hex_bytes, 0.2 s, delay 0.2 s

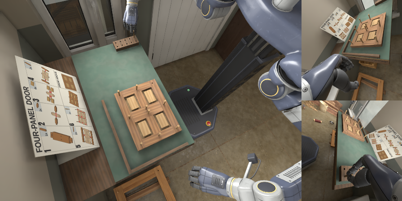R -41 736 758, 0 100 0, -8 0 -100, 0, tips 14 38 124, 23 48 125, 6 55 125, -10 40 64, -21 39 58. L 256 682 -22, 0 100 0, 94 0 -34, 45, tips 14 -17 125, 21 -78 126, 4 -77 126, -13 -78 122, -28 -80 109. Base. Camera 825, 7 92 39, 100 -8 0

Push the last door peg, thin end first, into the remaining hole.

8A39637068037FE856FFF80080080080080080080080080080180C7F57F880D7EC800800800800800800886800800800800800800800800800800800800800800800800800800
